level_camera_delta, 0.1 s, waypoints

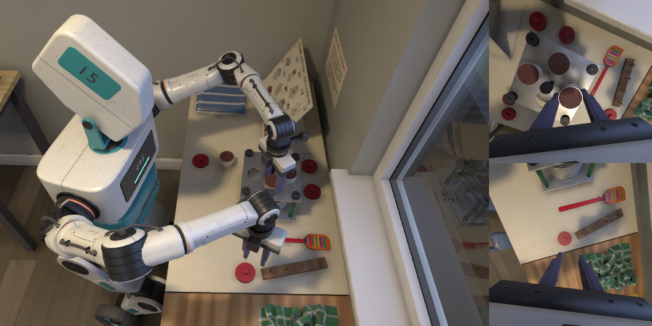R 76 980 445, 0 100 0, 91 0 -42, 40. L 138 995 712, 2 100 1, 50 0 -86, 56. Base. Camera 1172, 4 78 62, 100 -5 0

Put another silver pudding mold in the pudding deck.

R500500500500499500500 L501516499501500498490 B500500500
